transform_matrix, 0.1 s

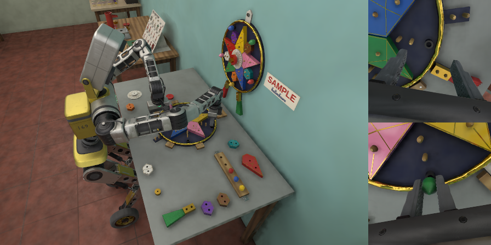R 596 -153 47, 0 0 -100, 59 81 0, 21. L 311 -60 95, 0 0 -100, -100 3 0, 70. Base. Camera 133 -909 900, 25 67 -70, 93 -36 0
right matrix: -0.811 0.586 0.003 0.596 0.586 0.811 0.001 -0.153 -0.002 0.003 -1.000 0.047; gripper: 0.021
left matrix: -0.028 -1.000 0.003 0.311 -1.000 0.028 0.000 -0.060 0.000 -0.003 -1.000 0.095; gripper: 0.070
base: 0.000 0.000 0.000

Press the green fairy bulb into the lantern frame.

right matrix: -0.807 0.590 0.001 0.598 0.590 0.807 -0.006 -0.154 -0.004 -0.004 -1.000 0.043; gripper: 0.013
left matrix: -0.025 -1.000 0.003 0.311 -1.000 0.025 -0.001 -0.060 0.001 -0.003 -1.000 0.095
